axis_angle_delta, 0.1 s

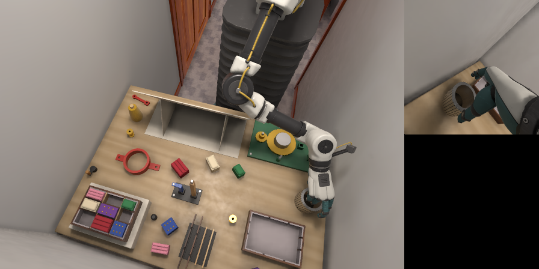R 347 -588 96, 8 -14 -99, 49 -86 17, 96, tips 15 -12 123, 24 106 124, 7 106 125, -10 40 66, -21 39 59. Base. Camera 52 -899 953, -18 40 -90, 92 39 -1

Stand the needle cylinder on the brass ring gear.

position: -0.1 0.0 -0.8; thumb: 0.0 0.0 0.0; index: 0.0 0.0 0.0; middle: 0.0 0.0 0.0; ring: 0.0 0.0 -0.1; little: 0.0 0.0 -0.1
base: 0.0 0.0 0.0
